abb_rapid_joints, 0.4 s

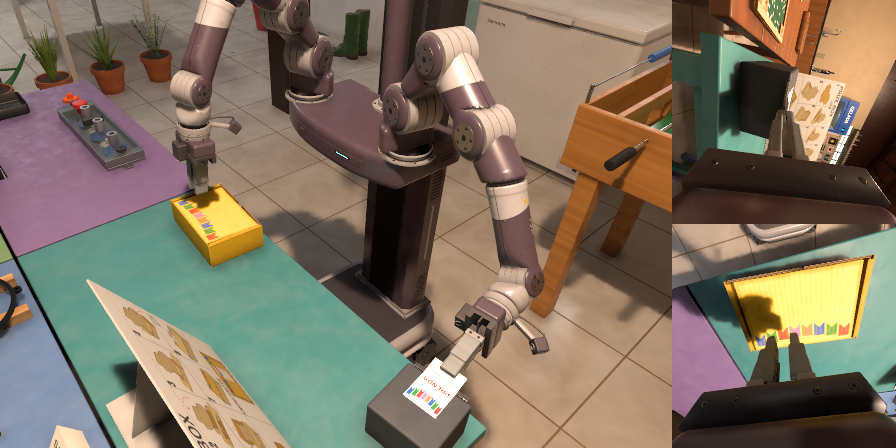R joints -18 36 -2 110 -3 31 21, 457 -63 125, 9 -1 -100, 0 100 -1, 18. L joints 80 32 82 36 -79 -70 -60, 345 601 82, 96 16 -21, 21 4 98, 0. Torso joints 643. Base. Camera 813 880 765, -49 -62 -61, -79 61 2
T_ROB_R: MoveAbsJ [-18.5,35.7,-1.6,110.0,-3.5,31.3,21.3], vmax, fine, tool0;
T_ROB_R: g_MoveTo 18.0;
T_ROB_L: MoveAbsJ [79.6,31.8,81.5,36.5,-78.9,-69.7,-59.6], vmax, fine, tool0;
T_ROB_L: g_MoveTo 0.2;
Set_torso [643.4];
Set_base [0.0,0.0,0.0];

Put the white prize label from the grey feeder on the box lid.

T_ROB_L: MoveAbsJ [81.1,20.5,83.4,43.1,-82.5,-67.9,-56.4], vmax, fine, tool0;
T_ROB_L: g_MoveTo 0.0;
